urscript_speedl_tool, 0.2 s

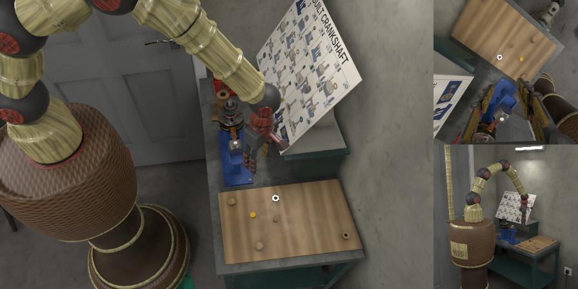R 67 871 543, -2 100 1, -72 -1 -69, 57. Base. Camera 1096, -6 82 57, 100 7 0

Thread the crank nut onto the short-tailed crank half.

speedl(in_tool([0.149, -0.028, 0.183, 0.01, 0.00, -0.55]), a=5)
rq_move(144)
set_base([0.000, 0.000, 0.00])
